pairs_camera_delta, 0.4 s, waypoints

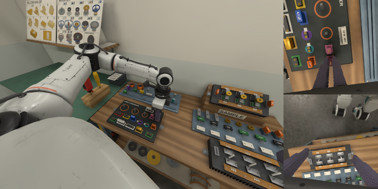R 364 165 170, 0 77 64, -75 -42 50, 128. L 91 128 538, 0 77 64, 42 -58 70, 11. Base. Head 41 40. Camera 471, 0 -77 -64

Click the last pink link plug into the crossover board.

R: position x=+0 y=+0 z=+0 | L: position x=+0 y=-3 z=-2 grip=+10 | base forward=+0 left=+0 turn_left=+0.0
